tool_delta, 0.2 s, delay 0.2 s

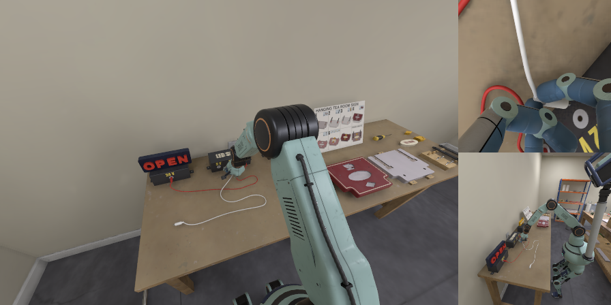R 25 684 564, -9 95 31, -26 -33 91, 16, tips 0 26 97, 11 5 131, -8 4 131. Base. Camera 709, 0 67 74, 100 0 0

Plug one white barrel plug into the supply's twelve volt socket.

R493510497500500500485t500500500i497500498m503499498 B500500500
